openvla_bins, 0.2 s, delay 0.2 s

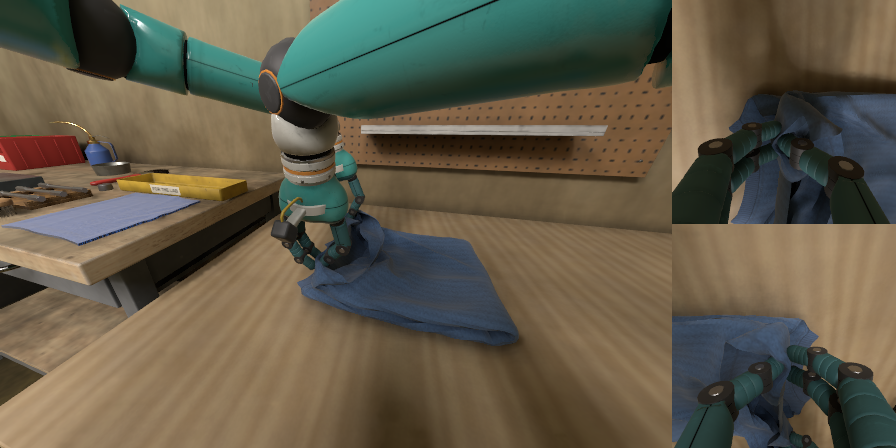R -26 54 356, 3 77 64, -96 -17 24, 0, tips 0 -8 146, 12 10 145, -12 8 148. L 29 -19 516, 27 86 43, 93 -12 -35, 0, tips 0 3 145, 12 -10 147, -12 -11 145. Base. Head 42 24. Camera 274, 0 -91 -41

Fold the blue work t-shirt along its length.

126 134 131 129 127 129 0 128 128 128 128 128 128 128 128 128 126 134 131 128 128 128 0 128 128 128 128 128 128 128 128 128 128 128 128 128 128
